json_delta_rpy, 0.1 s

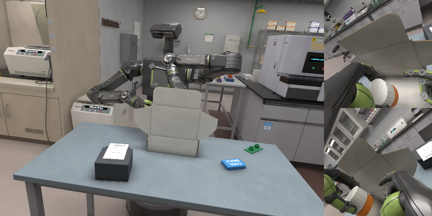R 415 100 1021, -17 98 -14, 99 17 0, 56, tips 15 -2 125, 15 96 125, 6 44 74, -10 40 66, -21 39 60. L 401 159 1053, 1 0 -100, -72 -70 0, 51, tips 16 -11 125, 24 -77 125, 7 -77 125, -10 -43 56, -22 -42 51. Base. Camera 1303 384 1342, -91 -28 -31, -32 95 7

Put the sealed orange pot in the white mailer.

{"right": {"position": {"x": -1.6, "y": 4.9, "z": -0.5}, "grip": 0.52, "thumb": {"thumb_x": 0.0, "thumb_y": 2.0, "thumb_z": 0.0}, "index": {"index_x": 0.0, "index_y": -2.5, "index_z": 0.0}}, "left": {"position": {"x": 0.1, "y": -0.3, "z": -0.2}, "grip": 0.37}}
